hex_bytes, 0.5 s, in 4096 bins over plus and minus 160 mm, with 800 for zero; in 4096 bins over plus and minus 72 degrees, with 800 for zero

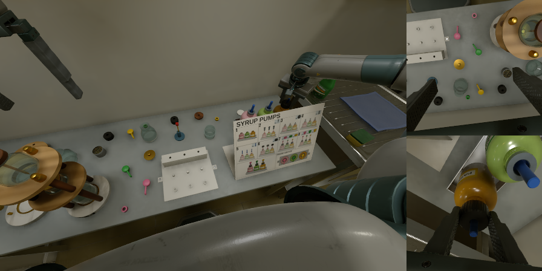R 447 535 580, 25 94 23, -67 0 74, 47. L -354 209 247, 0 100 0, -97 0 -26, 128. Base. Head -15 55. Camera 1490, 0 82 57, 100 0 0

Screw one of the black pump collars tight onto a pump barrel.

8147FF848800800800AF4800800800800800800000800800800800800
